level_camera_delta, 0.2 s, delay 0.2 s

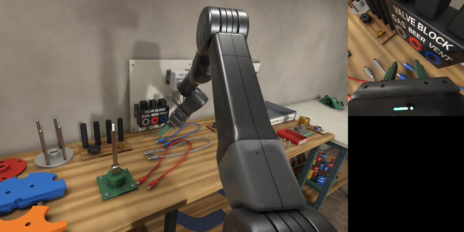R -28 415 793, -64 76 11, 17 0 98, 47. Camera 1360, 3 39 92, 100 -7 0

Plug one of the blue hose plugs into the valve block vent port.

R496526505501480509500
